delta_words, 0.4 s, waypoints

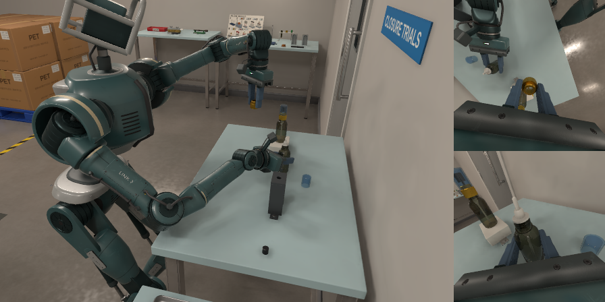R 216 552 988, 73 30 61, 64 1 -77, 39. L 105 380 1067, -1 100 2, -58 -2 81, 29. Base. Camera 1456, 1 47 88, 100 -2 0

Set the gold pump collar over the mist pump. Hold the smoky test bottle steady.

R right 0 tipaway 0 close 8 L right 64 down 21 near 55 ccw 44 tipright 1 close 7 B500500500
